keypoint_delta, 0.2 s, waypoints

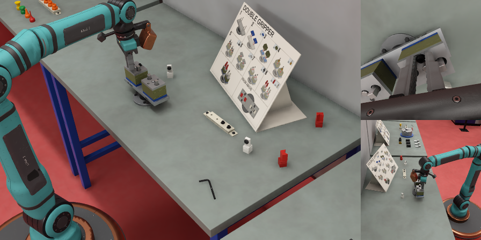R -266 996 1615, 0 100 0, -36 0 93, 14. Base. Camera 1119, -5 62 79, 100 8 0

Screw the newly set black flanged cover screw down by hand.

R500500500517500513483500485 B500500500
